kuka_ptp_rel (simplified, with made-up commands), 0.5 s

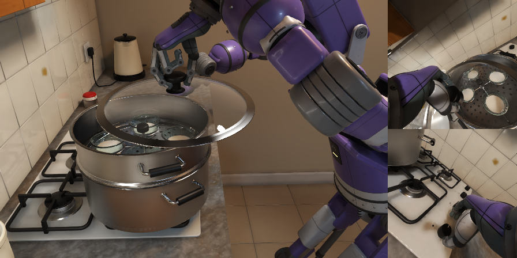R joints 107 92 -86 119 -113 53 -145, 458 -383 68, 1 0 -100, 100 1 1, 52, tips 15 13 124, 23 81 125, 6 80 125, -10 40 66. L joints 147 35 -76 96 87 -102 60, 494 106 388, 0 -1 -100, -100 -1 0, 25, tips 15 -25 124, 24 -67 125, 6 -62 126, -10 -43 56. Torso joints 434. Base. Camera 544 771 621, -11 -88 -46, -99 14 -3

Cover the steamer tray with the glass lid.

R: PTP_REL {A1 -0.03, A2 -0.01, A3 -0.01, A4 -0.08, A5 0.05, A6 -0.06, A7 -0.08}
R: GRIP(51.6)
L: PTP_REL {A1 -0.82, A2 -4.05, A3 -0.85, A4 -4.34, A5 -1.84, A6 1.22, A7 -0.52}
L: GRIP(9.6)
